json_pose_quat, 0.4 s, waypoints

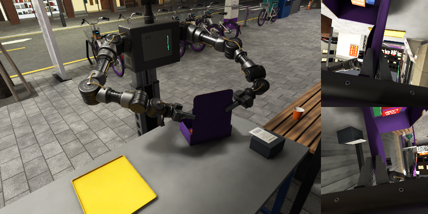R 587 -97 190, 28 86 -43, -96 28 -5, 7. L 642 94 190, -25 -87 -42, 96 -29 4, 8. Base. Camera 1250 -659 747, -75 43 -50, 53 84 -7
{"right": {"position": [0.587, -0.097, 0.190], "rotation": [0.441, -0.515, 0.669, 0.303], "gripper": 0.007}, "left": {"position": [0.642, 0.094, 0.190], "rotation": [0.333, 0.684, 0.493, -0.422], "gripper": 0.008}, "base": [0.000, 0.000, 0.000]}

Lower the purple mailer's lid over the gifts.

{"right": {"position": [0.573, -0.090, 0.188], "rotation": [0.474, -0.540, 0.645, 0.261], "gripper": 0.008}, "left": {"position": [0.629, 0.095, 0.187], "rotation": [0.379, 0.702, 0.465, -0.385], "gripper": 0.000}}
